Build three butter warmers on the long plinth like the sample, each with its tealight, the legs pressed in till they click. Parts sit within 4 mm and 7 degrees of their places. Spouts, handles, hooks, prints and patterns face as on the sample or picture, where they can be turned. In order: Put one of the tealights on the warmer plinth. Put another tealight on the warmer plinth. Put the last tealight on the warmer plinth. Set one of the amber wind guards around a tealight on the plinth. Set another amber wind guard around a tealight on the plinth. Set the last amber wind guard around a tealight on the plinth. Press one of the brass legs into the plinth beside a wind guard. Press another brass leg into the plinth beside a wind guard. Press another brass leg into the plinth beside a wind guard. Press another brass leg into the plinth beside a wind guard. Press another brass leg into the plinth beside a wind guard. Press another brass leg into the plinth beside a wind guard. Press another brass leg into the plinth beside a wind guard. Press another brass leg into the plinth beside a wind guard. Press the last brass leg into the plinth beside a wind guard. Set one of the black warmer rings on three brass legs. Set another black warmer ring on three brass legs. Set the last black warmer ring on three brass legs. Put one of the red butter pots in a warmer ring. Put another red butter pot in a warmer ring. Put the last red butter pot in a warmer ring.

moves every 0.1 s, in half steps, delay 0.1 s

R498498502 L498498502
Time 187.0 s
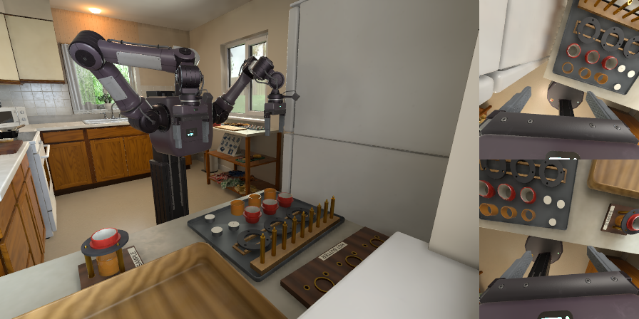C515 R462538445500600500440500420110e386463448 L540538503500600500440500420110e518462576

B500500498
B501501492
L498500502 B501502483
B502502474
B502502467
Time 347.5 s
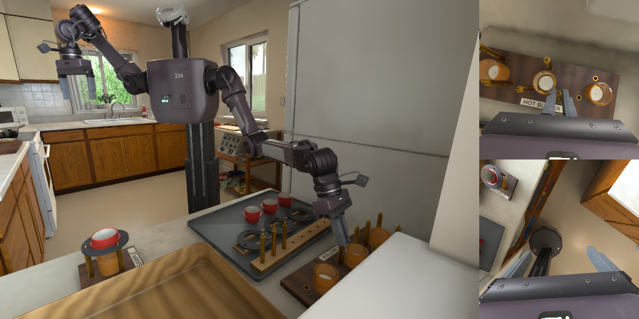C515 R358500468500600500404500527110e333425541 L569591382526592472427500432011e519544480

hold
hold
L498494502
L498496502500500500515
hold
L498498502
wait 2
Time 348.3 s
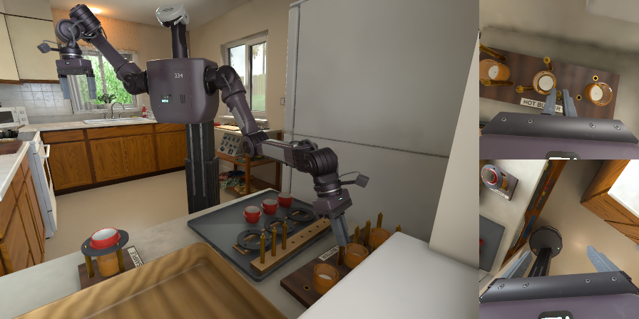C515 R358499469500600500404500527110e333425541 L569591382526592472427500432011e518544480

L497498503
hold
L498488502
L497476505
L486462509
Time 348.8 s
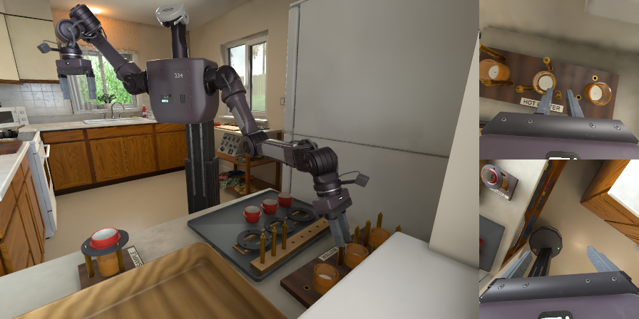C515 R358500469500600500404500527110e333425541 L569590382526593473427500432026e518544480

L471456515
L452458523
L433466532500502500500
L420474537
L413480541500504502500
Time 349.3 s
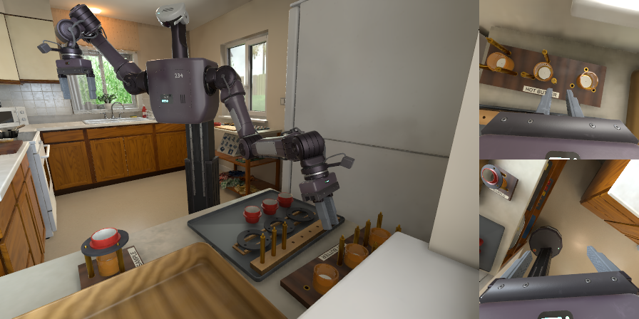C515 R358500469500600500404500527110e333425541 L557579387526592472426500432026e511550487

L413486542
L421492539500502500500
L437502529
L455512520
L478516511
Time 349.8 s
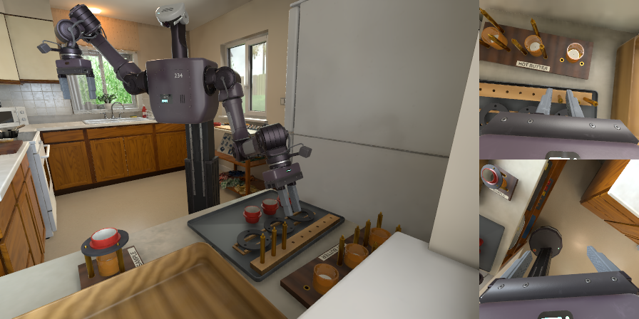C515 R357500469500600500404500527110e333425541 L536578397525592471425500434026e506554498

L493516506500502502500
L498510502
hold
hold
hold
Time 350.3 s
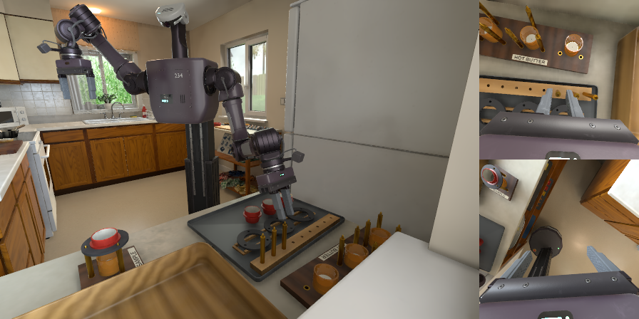C515 R358500469500600500404500527110e333425541 L534580398524593471425500434026e506554499

hold
hold
L500500502
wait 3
L500508502
L500520502
L500534502
L500540502500500500473
